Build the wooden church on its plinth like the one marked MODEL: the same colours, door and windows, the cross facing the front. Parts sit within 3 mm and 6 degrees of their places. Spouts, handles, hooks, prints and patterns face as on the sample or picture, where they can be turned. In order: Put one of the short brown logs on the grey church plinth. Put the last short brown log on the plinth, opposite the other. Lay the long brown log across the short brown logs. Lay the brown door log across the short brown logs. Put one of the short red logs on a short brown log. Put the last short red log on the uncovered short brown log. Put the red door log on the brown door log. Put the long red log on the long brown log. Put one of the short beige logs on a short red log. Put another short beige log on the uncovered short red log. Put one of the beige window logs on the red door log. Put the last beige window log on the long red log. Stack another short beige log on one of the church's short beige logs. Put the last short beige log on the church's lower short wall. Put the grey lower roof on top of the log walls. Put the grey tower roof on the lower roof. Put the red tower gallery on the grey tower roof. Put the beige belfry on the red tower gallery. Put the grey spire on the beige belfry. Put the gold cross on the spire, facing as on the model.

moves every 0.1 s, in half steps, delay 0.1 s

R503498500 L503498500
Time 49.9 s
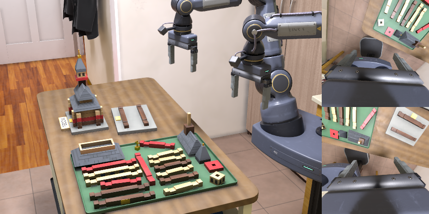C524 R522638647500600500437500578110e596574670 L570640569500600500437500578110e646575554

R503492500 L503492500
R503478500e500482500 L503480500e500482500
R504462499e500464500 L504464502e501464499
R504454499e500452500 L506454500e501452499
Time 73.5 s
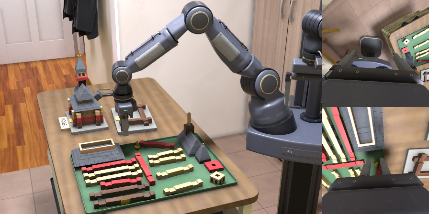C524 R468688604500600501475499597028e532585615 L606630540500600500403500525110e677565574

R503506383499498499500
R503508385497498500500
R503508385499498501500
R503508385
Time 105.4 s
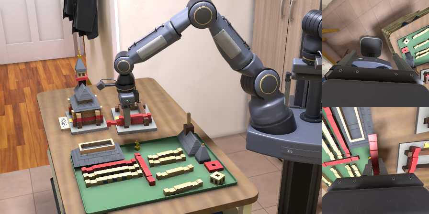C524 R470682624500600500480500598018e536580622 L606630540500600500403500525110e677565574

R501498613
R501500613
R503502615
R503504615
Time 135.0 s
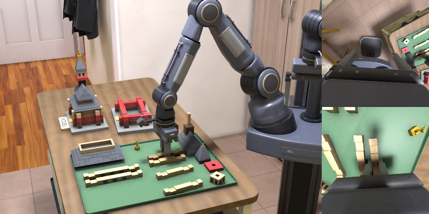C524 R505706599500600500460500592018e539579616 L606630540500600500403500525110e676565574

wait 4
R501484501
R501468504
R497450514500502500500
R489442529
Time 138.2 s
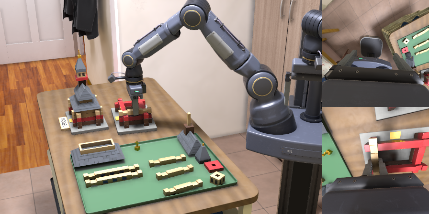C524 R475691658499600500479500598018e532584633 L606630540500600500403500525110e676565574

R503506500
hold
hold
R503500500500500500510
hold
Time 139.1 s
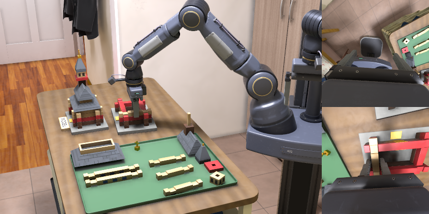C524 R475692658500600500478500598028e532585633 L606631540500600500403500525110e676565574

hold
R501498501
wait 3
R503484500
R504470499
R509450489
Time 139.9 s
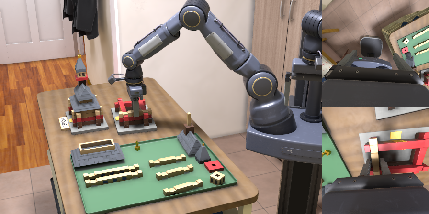C524 R475690658500600500479500598028e533583633 L606630540500600500403500525110e676565574

R515442472
R528450444500498500500
R540468420500496500500
R548488404500496500500
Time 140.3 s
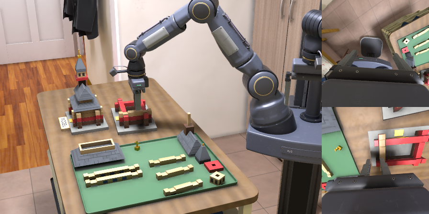C524 R479681650500600500478500597028e539578631 L606630540500600500403500525110e677565574

R546500403500496500500
R545510404500496500500
R545514404499496499500
R548518404499496499500
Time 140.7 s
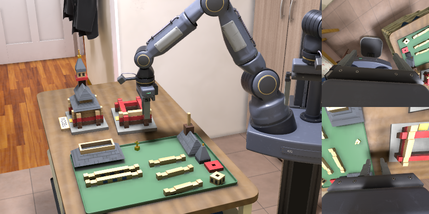C524 R489682627500600500475500597028e548572627 L606630540500600500403500525110e676565574

R549522403500496500500
R546524406499496501500
R546528406499494501500
R545532407
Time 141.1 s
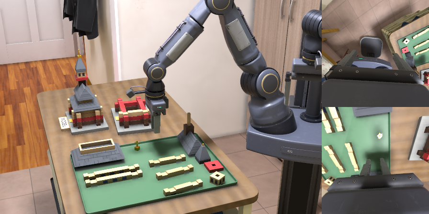C524 R498687607499600500471500596028e549571624 L606630540500600500403500525110e676565574

R545534410499496499500
R539536421499496499500
R531534442e478518474
R518530467
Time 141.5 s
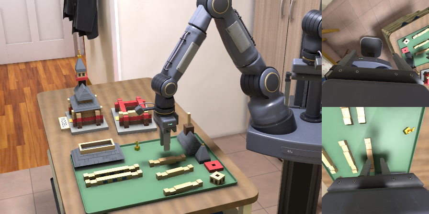C524 R506695590500600500469500595028e545574618 L606631540500600500403500525110e676565574

R507524490
R503514500
R503504503
hold
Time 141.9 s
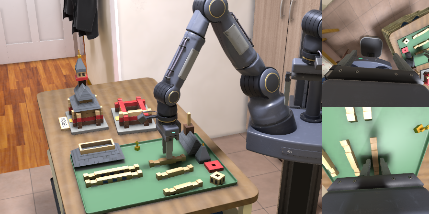C524 R506699589500600500469500595028e543576616 L606630540500600500403500525110e676565574

hold
R501506501
R501516501
R501528501
R501532501
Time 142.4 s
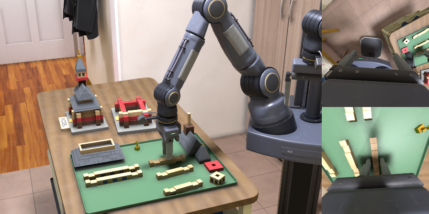C524 R506701589500600500469500595028e541577614 L606630540500600500403500525110e676565574

R501526501
R501514501
hold
hold
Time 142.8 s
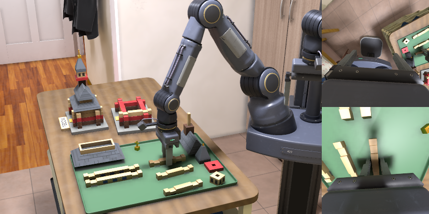C524 R506706589500600500469500595028e539580613 L606630540500600500403500525110e676565574

hold
R503498500500500500480
hold
hold
R503498503
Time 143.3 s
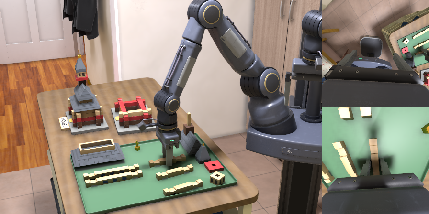C524 R506706589500600500469500595020e539580612 L606630540500600500403500525110e676565574

hold
hold
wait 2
R501484501
R501468501
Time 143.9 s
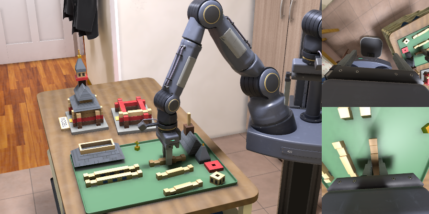C524 R506706589500600500469500595018e539579613 L606631540500600500403500525110e676565574

R498442513
R493424525
R484418550
R474430573500502500500
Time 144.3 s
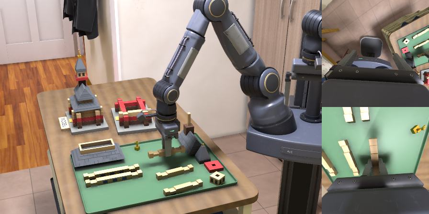C524 R505694592500600500469500595018e547573621 L606630540500600500403500525110e676565574

R468446589
R465458598500504500500
R465468603
R465476601500504500500
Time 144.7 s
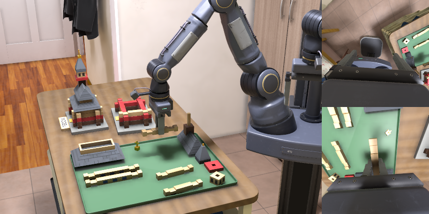C524 R498683611500600499471501596018e552570627 L606631540500600500403500525110e676566574

R463482602
R462484603
R463488605501502501500
R465490603501504501500
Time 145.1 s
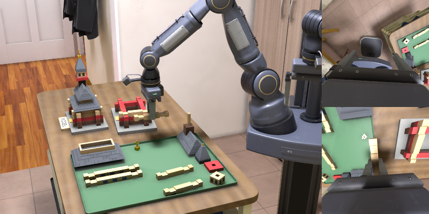C524 R490680632500600499472501596018e550571629 L606630540500600500403500525110e676565574

R463492605
R462496603500504500500
R462498606
R462500606501504501500
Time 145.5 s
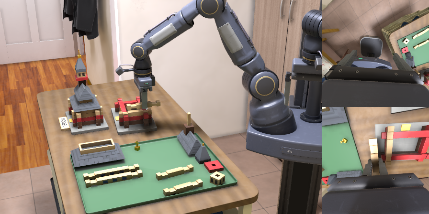C524 R483679650500600499474501597018e544575630 L606630540500600500403500525110e676565574

R462502606
R463504605501504501500
R463508605
R463510602500504500500
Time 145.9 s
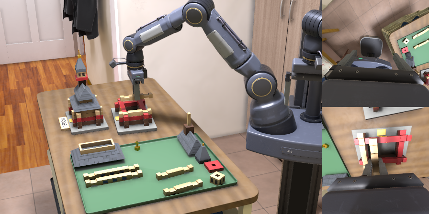C524 R474679675500600500477500597018e531586638 L606630540500600500403500525110e677565574

R471514587
R476518571
R486520540
R495522515
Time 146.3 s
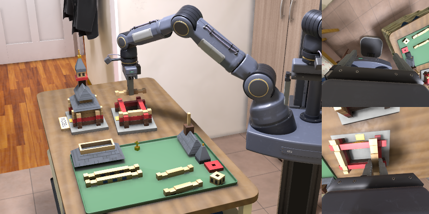C524 R468683691500600499478501598018e524597646 L606630540500600500403500525110e677565574

R501514501
hold
hold
hold
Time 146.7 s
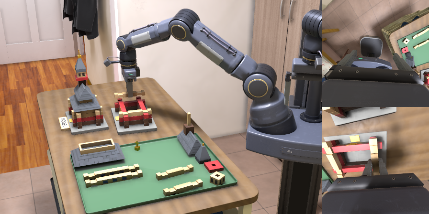C524 R468686692500600500478500598018e524597646 L606630540500600500403500525110e677565574

hold
R503506500500502500500
R504514499
R504522499
R503524500
R503520500
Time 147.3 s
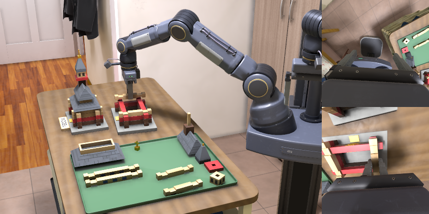C524 R468689692500600500479500598018e523599646 L606630540500600500403500525110e677565574

R503512500
R503506500
hold
hold
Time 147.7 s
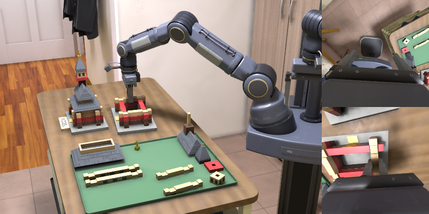C524 R468692692500600500479500598018e523600646 L606630540500600500403500525110e677565574

hold
R501498501500500500510
hold
hold
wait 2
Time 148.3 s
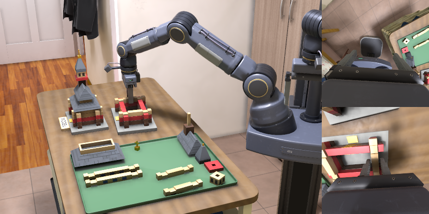C524 R468692692500600500479500598028e522600646 L606630540500600500403500525110e677565574

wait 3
R503484500
R503470497
R501458486
R500458467
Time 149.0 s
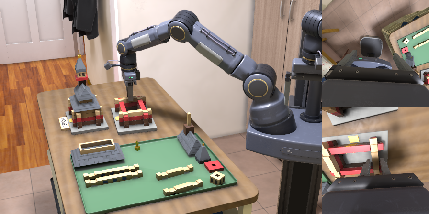C524 R468687691500600500479500598028e524597645 L606630540500600500403500525110e677565574

R498462436500498500500
R496470411
R494478396500498500500
R494484394500498500500
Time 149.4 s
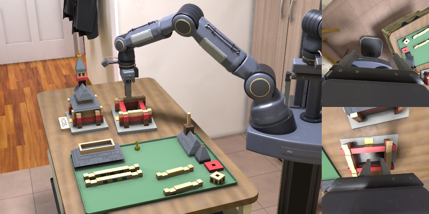C524 R467681677500600500478500598028e527592639 L606630540500600500403500525110e677565574

R496488392500496500500
R496490392
R494494391500498500500
R494498391500498500500
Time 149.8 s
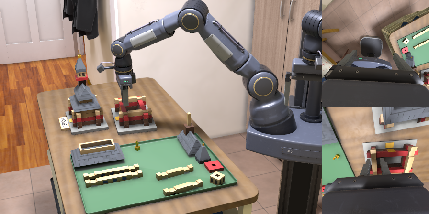C524 R465679652500600500476500597028e531585628 L606630540500600500403500525110e677565574

R496498392499496501500
R496500392
R494502391499498499500
R496504395499496499500
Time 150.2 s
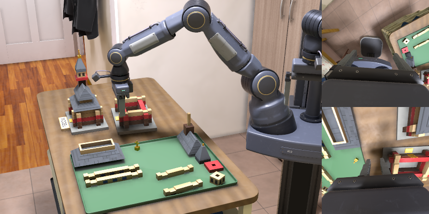C524 R463680629500600500474500597028e532584621 L606630540500600500403500525110e677565574

R496506392
R496508395
R494510391500498500500
R494512391500496500500
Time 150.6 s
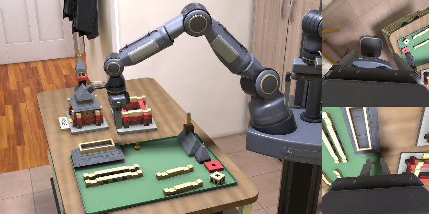C524 R462682606500600500473500596028e531586613 L606630540500600500403500525110e677565574

R496516395
R496522395499498501500
R496528395499498501500
R495536401500496500500
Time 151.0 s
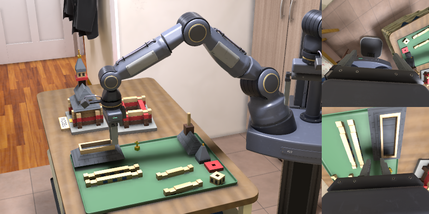C524 R460687584500600500471500596028e528593603 L606630540500600500403500525110e677565574

R497544423
R499552443
R500546470
R502532490
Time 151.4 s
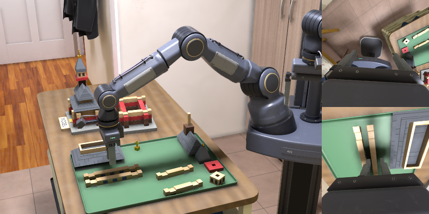C524 R459697572501600500469500595028e524601596 L606631540500600500403500525110e677565574

R501514501
hold
hold
hold
R501504501
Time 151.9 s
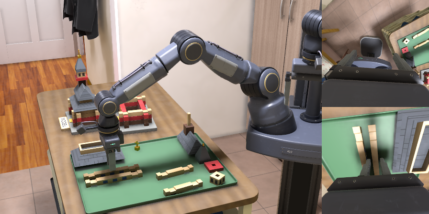C524 R459699572500600500469500595028e524602596 L606630540500600500403500525110e677565574

R503514500499498501500
R503526500
R504530502
R503526503
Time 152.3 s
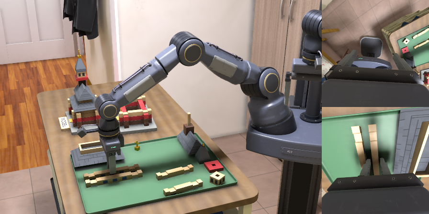C524 R459704571500600500469500595028e523605595 L606630540500600500403500525110e677565574

R503516503
hold
hold
hold
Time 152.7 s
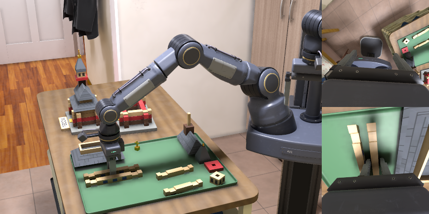C524 R459706572500600500469500595028e522606595 L606630540500600500403500525110e677565574

R503498500501500501480
hold
hold
hold
hold
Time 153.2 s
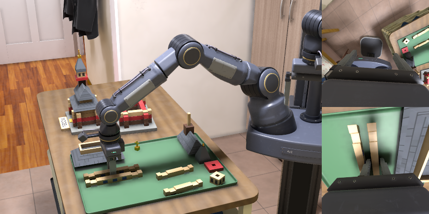C524 R459706572499600500469500595022e522606595 L606630540500600500403500525110e677565574

hold
hold
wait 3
R501482501
R501464504500502500500
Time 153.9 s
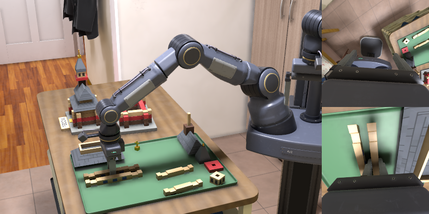C524 R459705572500600500469500595018e523605595 L606631540500600500403500525110e677565574

R502438517500508500500
R503424535500516500500
R503422557500526500500
R504430575499536499500
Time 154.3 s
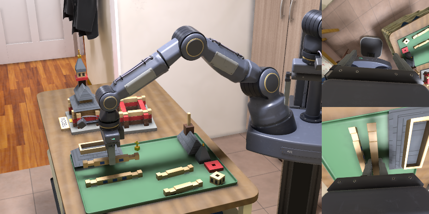C524 R459692578499600500479500598018e526597599 L606630540500600500403500525110e677565574

R504442584499540499500
R504450586500540500500
R504458584500538500500
R504462584500538500500
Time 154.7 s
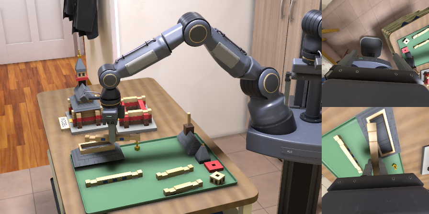C524 R460681595500600500507500600018e530589607 L606630540500600500403500525110e677565574

R505466582500538500500
R505466585500540500500
R504470584500538500500
R502472585501538499500
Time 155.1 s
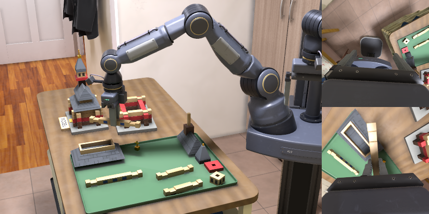C524 R460675612500600499534501594018e533585613 L606630540500600500403500525110e677565574

R504474584501538499500
R504476584501540501500
R504478584501540501500
R504482584500540500500
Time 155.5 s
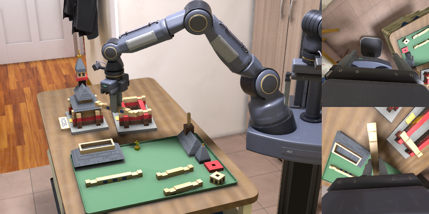C524 R461671629500600500559500581018e533583617 L606630540500600500403500525110e677565574

R502484585500540500500
R504486584500538500500
R505490582500538500500
R505494585500538500500
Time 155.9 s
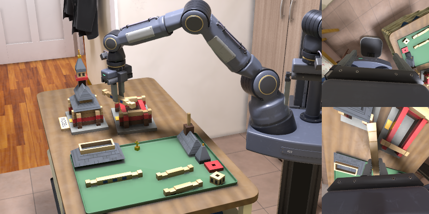C524 R461668646500600500579500562018e532585621 L606630540500600500403500525110e677565574

R505500585500540500500
R502506582501538501500
R504516584501538501500
R504530581500538500500
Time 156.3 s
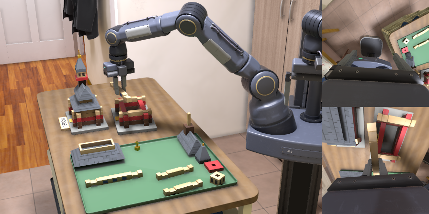C524 R461670663500600500593500538018e527589626 L606630540500600500403500525110e677565574

R503548565500532500500
R504562545500522500500
R505554523
R502536509
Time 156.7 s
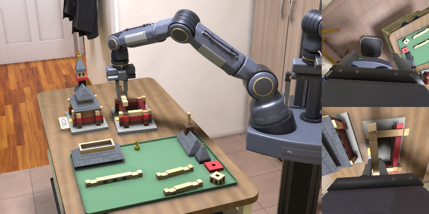C524 R462680672501600500598499522018e523595630 L606630540500600500403500525110e677565574

R501514501500500503500
R503504500
hold
hold
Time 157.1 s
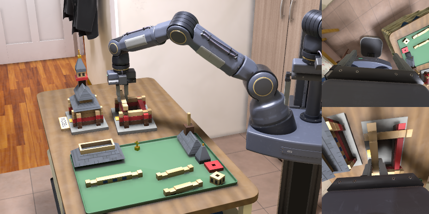C524 R462683673500600500598500521018e522596630 L606630540500600500403500525110e677565574

R501506499
R500516497
R500524497
R503524500
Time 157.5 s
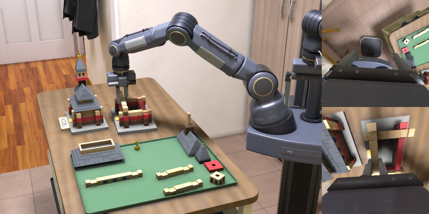C524 R461686672500600500598500521018e521598630 L606630540500600500403500525110e677565574

R503518503
R503512503
R501504501
hold
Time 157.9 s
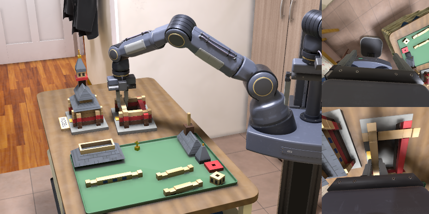C524 R461690673500600500598500521018e520599630 L606630540500600500403500525110e677565574

hold
R503498500499500499510
hold
R503498500500500500500
hold
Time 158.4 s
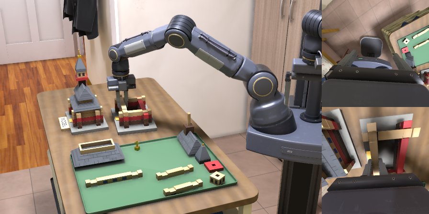C524 R461690672500600500598500521018e520599630 L606630540500600500403500525110e677565574

hold
hold
hold
hold
R501484501
